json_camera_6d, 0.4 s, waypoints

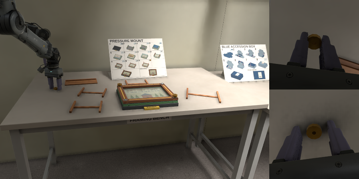R -483 -13 1273, -3 93 37, -95 -14 28, 47. L -591 -166 1429, -2 93 37, 89 -15 43, 24. Base. Camera 485, 3 -93 -37
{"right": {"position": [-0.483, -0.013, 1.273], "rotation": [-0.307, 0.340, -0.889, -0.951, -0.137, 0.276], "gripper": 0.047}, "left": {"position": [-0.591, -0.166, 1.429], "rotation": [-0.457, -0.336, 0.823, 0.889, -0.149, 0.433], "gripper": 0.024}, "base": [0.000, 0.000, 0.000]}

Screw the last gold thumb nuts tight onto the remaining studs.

{"right": {"position": [-0.482, -0.013, 1.272], "rotation": [-0.307, 0.341, -0.889, -0.951, -0.137, 0.276], "gripper": 0.007}, "left": {"position": [-0.591, -0.166, 1.429], "rotation": [-0.458, -0.336, 0.823, 0.889, -0.148, 0.434], "gripper": 0.000}, "base": [0.000, 0.000, 0.000]}
